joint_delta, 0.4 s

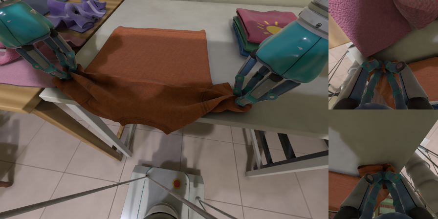R joints 65 49 -81 123 -109 69 114, 325 -122 31, -4 20 -98, -89 43 12, 4, tips 0 -6 125, 4 0 123, 0 11 123, -4 0 124. L joints 74 75 -99 123 -97 50 89, 344 278 27, -4 -19 -98, 89 44 -12, 6, tips 0 9 123, 9 0 123, 0 -10 123, -9 0 123. Torso joints 409. Base. Head 9 57. Camera 146 10 227, 53 8 -84, 15 -99 0

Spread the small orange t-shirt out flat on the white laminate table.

R497496498500494500504496t500515488i482500485m500479485r520500483 L497499499498498498500494t500487490i481500485m500520485r519500485 B500500500
